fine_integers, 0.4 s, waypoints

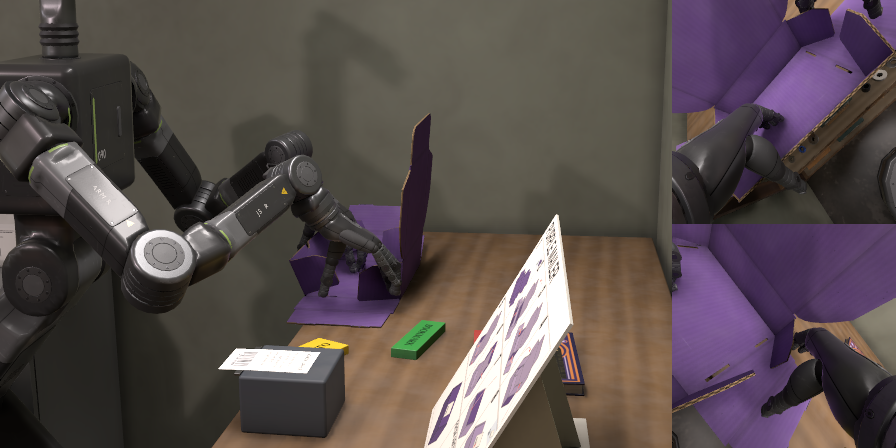R 506 -29 887, 0 0 -100, 95 31 0, 96, tips 16 -12 123, 21 105 124, 4 106 125, -13 107 121, -28 104 102. L 419 198 874, -10 4 -99, -95 28 11, 96, tips 15 12 123, 21 -104 125, 4 -106 126, -13 -107 122, -29 -104 102. Base. Camera 729 -1749 1398, -14 96 -22, 99 14 -2
50635,-2936,88700,18454,25401,39,9600,1554,-1176,12315,2067,10492,12436,412,10600,12517,-1272,10709,12130,-2810,10401,10244,41926,19828,87386,18451,-24635,-1394,9600,1494,1230,12297,2122,-10438,12469,396,-10626,12556,-1255,-10697,12203,-2854,-10432,10199,0,0,0

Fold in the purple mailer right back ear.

49211,3426,89700,21391,23000,-24,9580,1595,-1157,12346,2101,10621,12399,409,10538,12513,-1231,10776,12097,-2851,10462,10189,41737,19772,86745,18236,-24498,-1680,9600,1489,1163,12327,2118,-10537,12474,492,-10879,12540,-1249,-10696,12205,-2850,-10436,10195,3,47,0
